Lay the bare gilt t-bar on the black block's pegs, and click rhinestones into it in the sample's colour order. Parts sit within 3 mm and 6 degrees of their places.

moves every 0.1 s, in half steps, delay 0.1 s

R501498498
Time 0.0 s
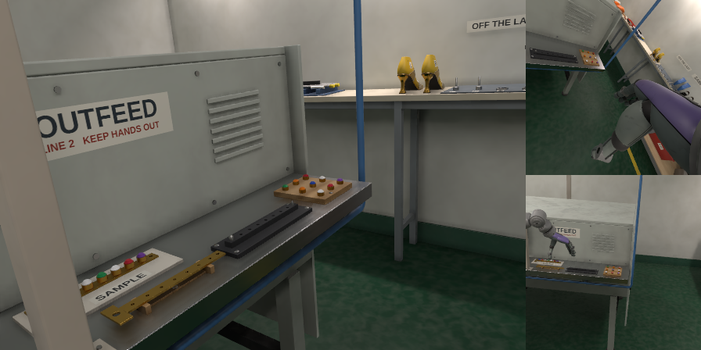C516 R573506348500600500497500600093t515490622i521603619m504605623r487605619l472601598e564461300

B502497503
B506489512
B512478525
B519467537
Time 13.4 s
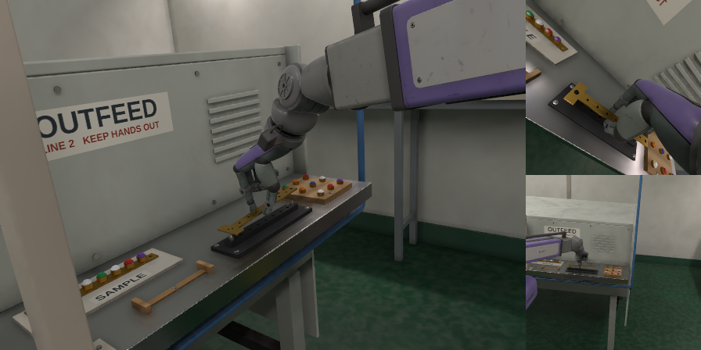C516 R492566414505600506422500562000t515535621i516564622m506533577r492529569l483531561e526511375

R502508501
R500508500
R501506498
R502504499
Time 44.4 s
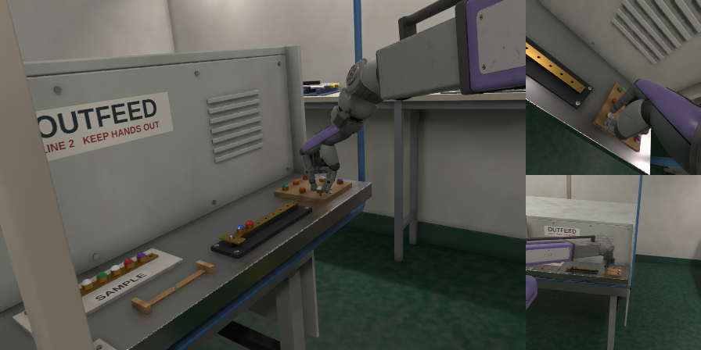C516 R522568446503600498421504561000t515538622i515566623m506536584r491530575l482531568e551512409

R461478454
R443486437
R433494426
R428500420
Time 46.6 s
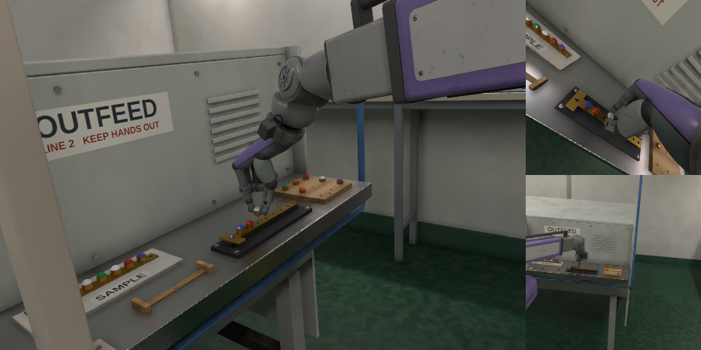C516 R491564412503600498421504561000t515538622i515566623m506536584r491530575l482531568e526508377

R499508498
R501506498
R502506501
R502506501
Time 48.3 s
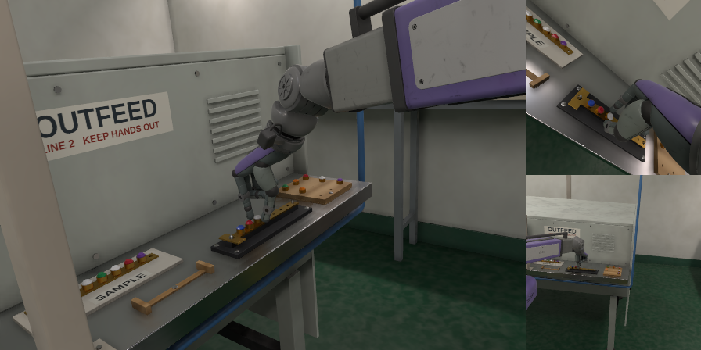C516 R491567411503600498421504561004t515533622i515569623m506536584r491531576l482531568e526511377

R510482494t500497500i500498500m500501502l501501502
R513488489m500500501
R516494488m500500501
R511500491i500499500l500500501
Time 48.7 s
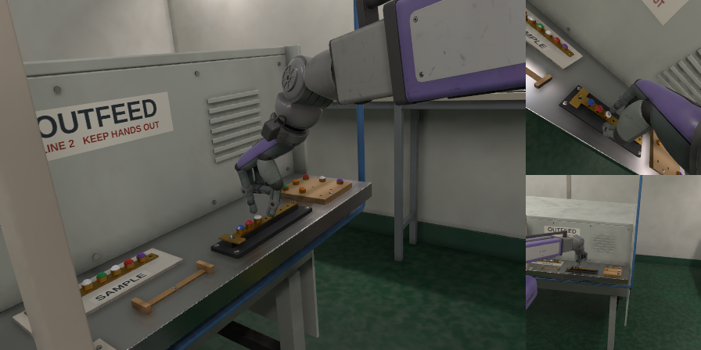C516 R493564410503600498421504561007t515529622i515567623m506536586r491532578l482532570e527509376

R505506497
R502512501
R500516500
R500520500
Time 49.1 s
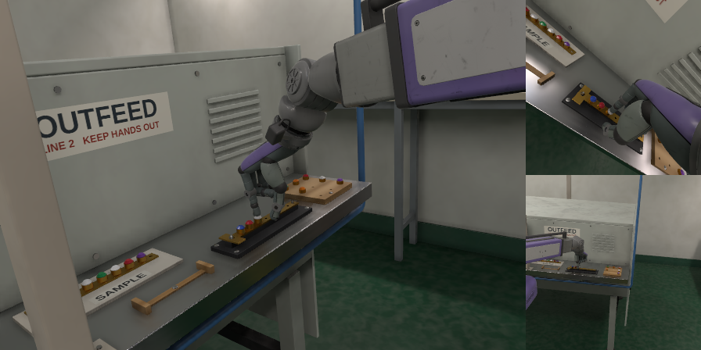C516 R494565409503600498421504561008t515529622i515567623m506536587r491532578l482532570e528509375

R502524499498500499500
R502524499
Ri500499500
hold
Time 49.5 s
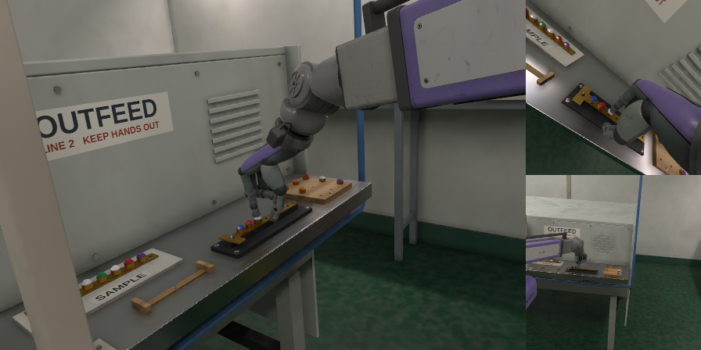C516 R493566409501600499421502562007t515529622i515567623m506536587r491532578l482532570e529511375

hold
R502514499i500498500
R502506499
R502500499
R504492499
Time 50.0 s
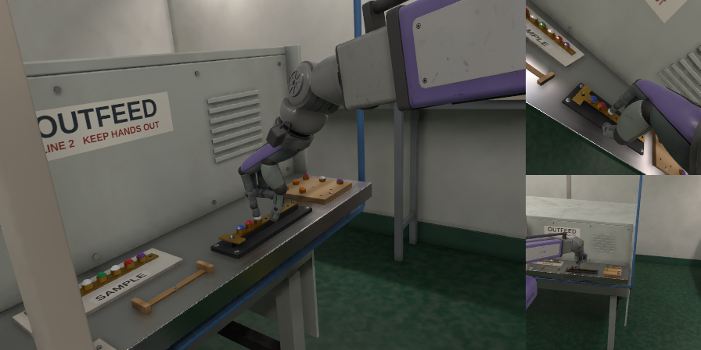C516 R494565409502600498421503561008t515529622i515567623m506536587r491532578l482532570e529510374

R505488504
R508488508
R509492521i500501500
R509498536i500501500
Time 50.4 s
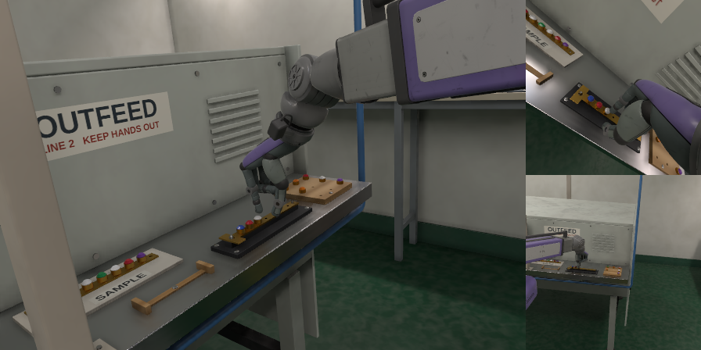C516 R495564410503600497421504561007t515529622i515566623m506536587r491532578l482532570e529508375

R511500557
R514502576
R518502594
R522504603
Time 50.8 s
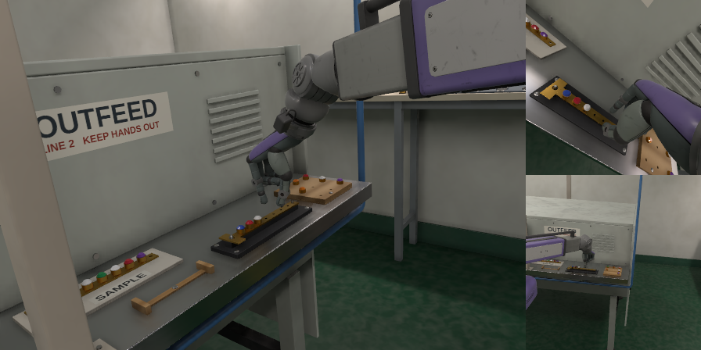C516 R497564424503600497421505561007t515529622i515566623m506536587r491532578l482532570e530509386

R523504608
R522504603
R520502595
R517502581
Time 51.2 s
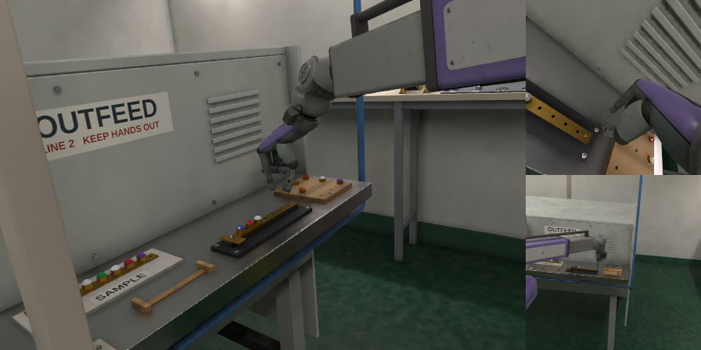C516 R501565446503600496421505561007t515529622i515566623m506536587r491532578l482532570e532510408

R512502563
R512504549
R509508529
R504512516
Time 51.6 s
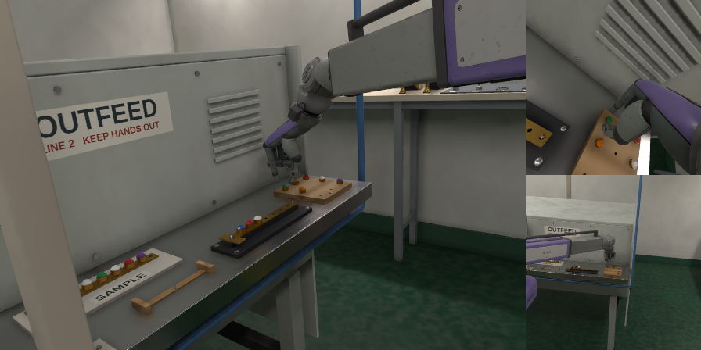C516 R504566459503600497421505561007t515529622i515566623m506536587r491532578l482532570e534511422

R501514504
R500512500
R501508498
hold
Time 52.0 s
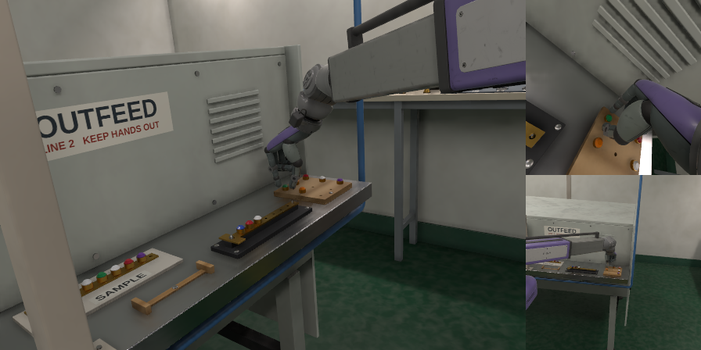C516 R504569461503600497421504561007t515529622i515566623m506536587r491532578l482532570e535514424

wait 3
R502498499t500502500i500501500
R505498497t500506500i500498500
hold
R503500497t500505500
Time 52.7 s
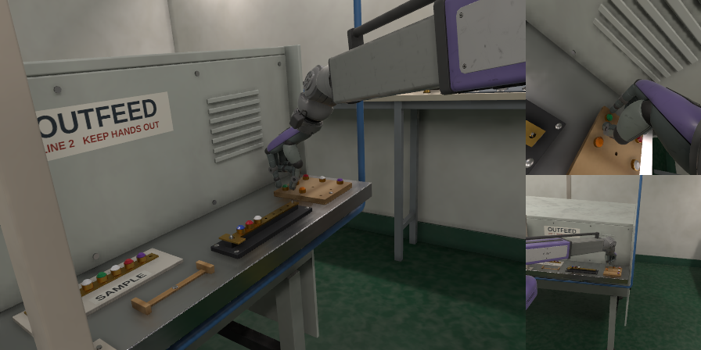C516 R504570460503600497421504561005t515531622i515566623m506536587r491532578l482532570e535514424

Rt500504500i500497500
Rt500504500i501495500
Rt500504500i500499500
Rt500502499i500498500
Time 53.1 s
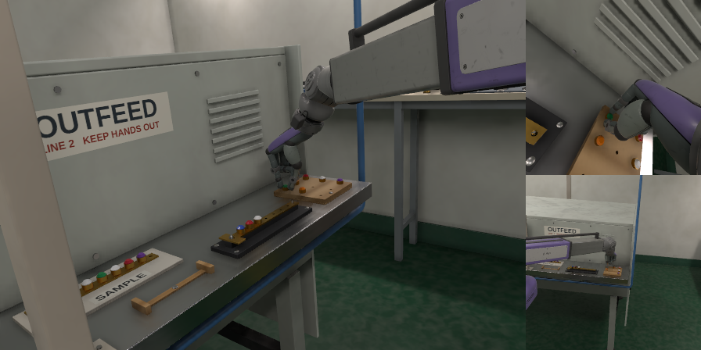C516 R505570460503600497421504561000t515536623i516563622m506536587r491532578l482532570e535514424

Rm500499498r500499498l501500499
R500500500r500499497
Rm500499497l501500498
hold
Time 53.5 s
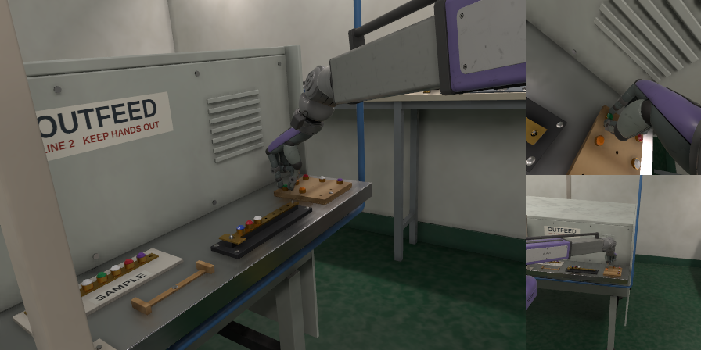C516 R505570460503600497421504561000t515536622i516563622m506536585r491531577l482532569e535514424

hold
hold
hold
R501494498
R501486498
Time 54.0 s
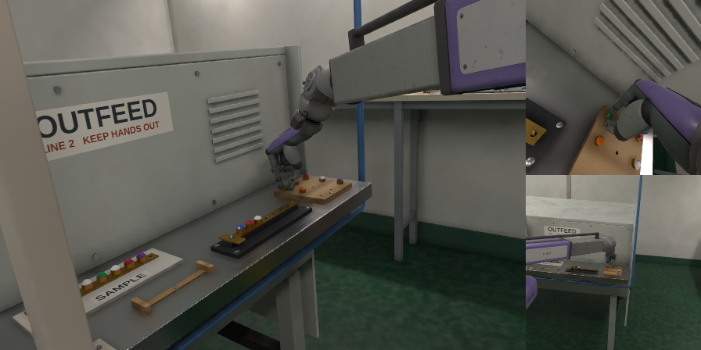C516 R505570460503600497421504561000t515536622i516563622m506535584r492531576l482532568e535514424

R501478496
R499472489
R492472467
R487478442
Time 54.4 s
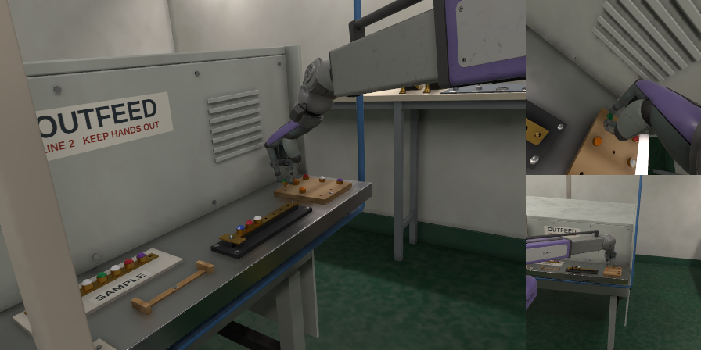C516 R504565457503600497421504561000t515536622i516563622m506535584r492531576l482532568e535510421

R483488419
R480494405
R478498399
R475498400
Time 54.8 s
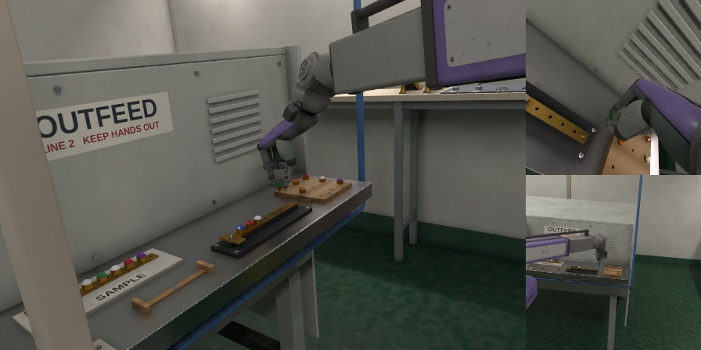C516 R500563439503600498421504561000t515536622i516563622m506535584r492531576l482532568e532509403

R479500409
R482500422
R484498436
R489498449
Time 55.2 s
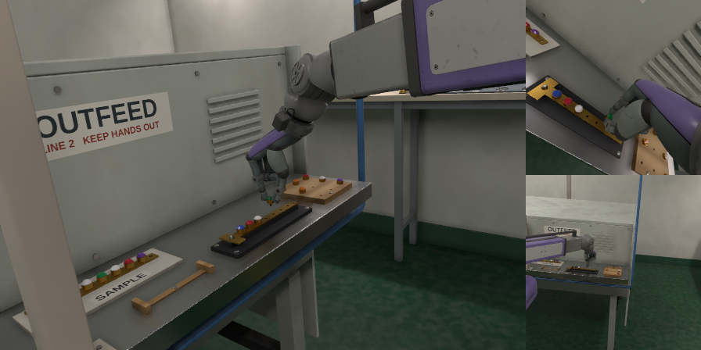C516 R496563422503600498421504562000t515536622i516563622m506535584r492531576l482532568e529508387

R493498465
R495498480
R498498491
hold
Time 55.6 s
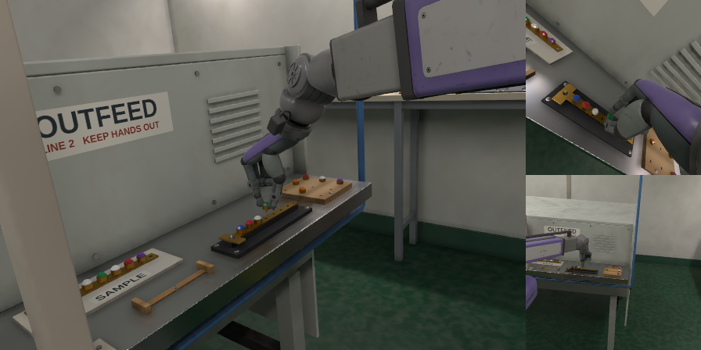C516 R494563417503600497421504561000t515536622i516563622m506535584r492531576l482532568e528508382

hold
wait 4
R499502496
R498506493
R499508496
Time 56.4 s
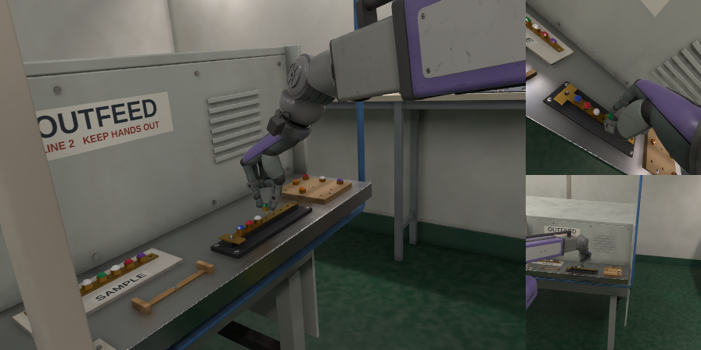C516 R494564416503600497421504561000t515536622i516563622m506535584r492531576l482532568e528508382

R501506498
R500506500
R500506500
R501506498
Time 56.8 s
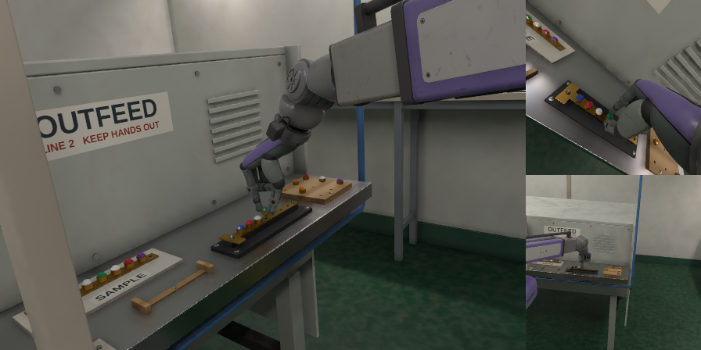C516 R494565416503600497421504561000t515536622i516563622m506535584r492531576l482532568e528510381

R502506499
hold
R500500500
Rr500500498
